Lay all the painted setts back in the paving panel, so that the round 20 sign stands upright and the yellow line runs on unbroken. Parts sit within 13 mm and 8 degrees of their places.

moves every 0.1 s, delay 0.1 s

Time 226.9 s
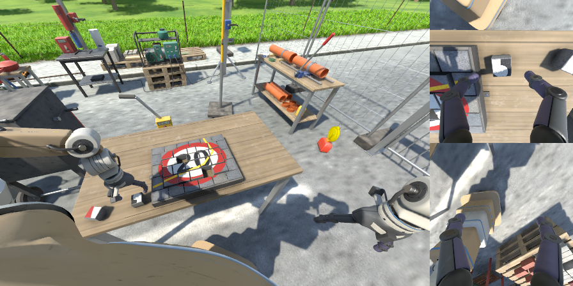C546 R597619277500600500588500453126t500426646i500574647e632526245 L414648318500600500406500466084t500551646i500450647e375546298

L500498499500500500500
L500498499
L501500499t500493500i500506500
L501507499t500487500i500512500
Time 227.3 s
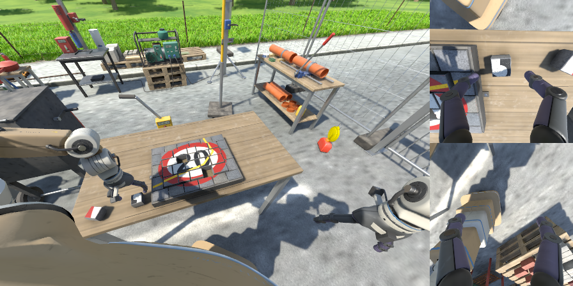C546 R597619277500600500588500453126t500426646i500574647e632526245 L414648318500600500406500466083t500550646i500450647e375546297

L500515499i500512500
L500520499i500512500e506505509
L500519499t500490500i500512500e506506508
L500515500501500500500t500496500i500503500
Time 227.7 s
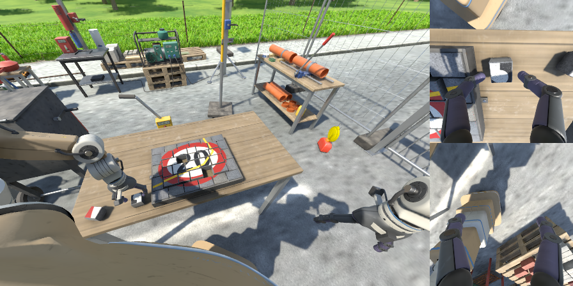C546 R597619277500600500588500453126t500426646i500574647e632526245 L414655318500600500406500466057t500538646i500464647e377548300

L500509499t500491499i500512498
L501504499t500495500i500505500
Lt500498500i500502500
Lt500488497i500518495
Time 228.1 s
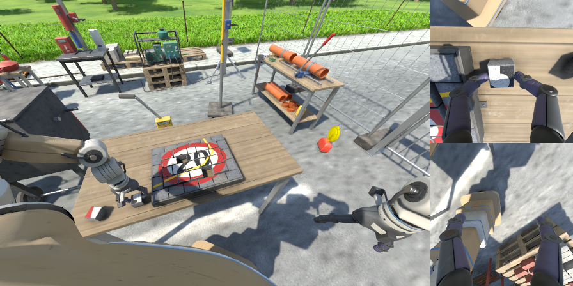C546 R597619277500600500588500453126t500426646i500574647e632526245 L414659319500600500406500466043t500531646i500471647e378551301

Lt500476492i500534487
Lt500472489i500540482
Lt500475490i500536484
Lt500475492i500535486
Lt500478493i500532488
Lt500479493i500531488
Lt500480494i500529490
Li500528490
L501498499t500481494
Li500527490
hold
L501498499
hold
L501494499
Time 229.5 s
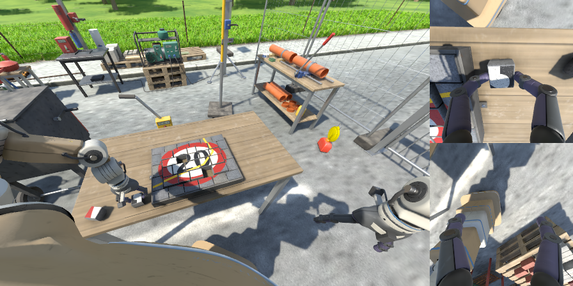C546 R597619277500600500588500453126t500426646i500574647e632526245 L414659318500600500406500466040t500529646i500472646e378551301

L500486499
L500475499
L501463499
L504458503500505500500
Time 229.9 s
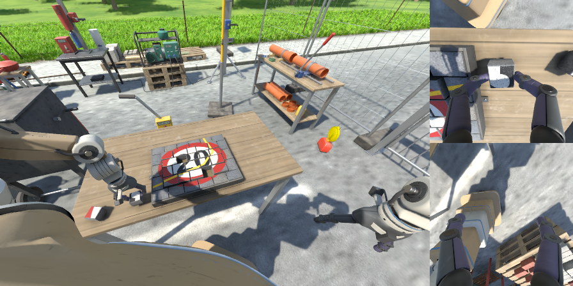C546 R597619277500600500588500453126t500426646i500574647e632526245 L414652318500600500406500466040t500529646i500472646e377548299

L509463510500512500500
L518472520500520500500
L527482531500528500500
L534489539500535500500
